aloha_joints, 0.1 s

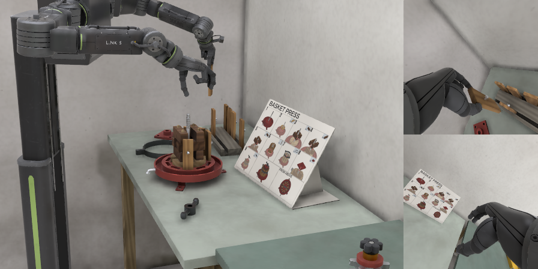R joints 84 89 -89 117 90 -34 3, 492 -329 450, 20 19 -96, 89 38 26, 59, tips 12 4 105, 20 75 105, 6 75 106, -9 34 55, -18 33 50. L joints 82 81 -100 95 49 -81 107, 446 562 337, 0 1 -100, -12 -99 -1, 21, tips 13 -16 104, 12 -62 105, 6 -37 53, -8 -35 48, -18 -34 43. Torso joints 919. Base. Camera 674 -1974 847, -10 95 -31, 99 11 1
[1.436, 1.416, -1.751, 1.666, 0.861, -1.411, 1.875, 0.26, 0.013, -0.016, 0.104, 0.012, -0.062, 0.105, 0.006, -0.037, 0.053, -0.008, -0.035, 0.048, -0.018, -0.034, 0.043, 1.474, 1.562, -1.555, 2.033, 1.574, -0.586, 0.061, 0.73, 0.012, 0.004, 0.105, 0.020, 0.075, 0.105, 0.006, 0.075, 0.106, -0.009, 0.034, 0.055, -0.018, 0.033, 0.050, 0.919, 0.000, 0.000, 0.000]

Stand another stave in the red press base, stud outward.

[1.490, 1.467, -1.747, 1.839, 0.832, -1.412, 1.754, 0.07, 0.014, -0.028, 0.102, 0.014, -0.051, 0.103, 0.006, -0.037, 0.053, -0.008, -0.034, 0.048, -0.018, -0.035, 0.043, 1.474, 1.562, -1.555, 2.034, 1.573, -0.586, 0.061, 0.73, 0.012, 0.004, 0.105, 0.020, 0.075, 0.105, 0.006, 0.075, 0.106, -0.009, 0.034, 0.055, -0.018, 0.033, 0.049, 0.919, 0.000, 0.000, 0.000]
